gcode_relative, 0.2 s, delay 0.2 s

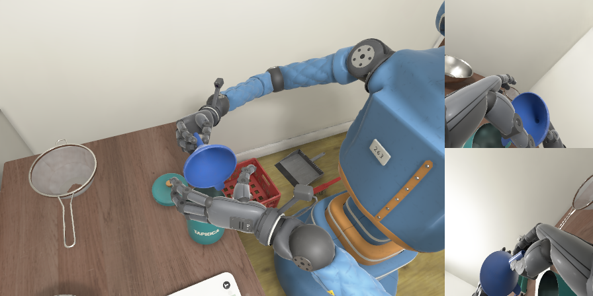R 622 -196 1011, 8 96 25, 100 -8 0, 8, tips 17 32 123, 24 57 125, 6 55 124, -13 50 121. L 631 -73 1039, -6 -98 -19, -100 7 -1, 96, tips 17 32 110, 31 -124 111, 6 -125 113, -20 -125 109. Camera 749 225 1491, -27 -60 -76, -93 37 4

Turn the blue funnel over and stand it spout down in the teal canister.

T1 G91 G1 X0.0 Y0.0 Z0.0 A0.0 B0.0 C0.0 S0.0
T2 G91 G1 X-0.7 Y-8.8 Z-1.8
T2 M100 (thumb) 0.1 -2.2 0.8
T2 M100 (index) -0.2 2.0 1.6
T2 M100 (middle) 0.0 3.3 1.7
T2 M100 (ring) 0.4 3.4 2.7
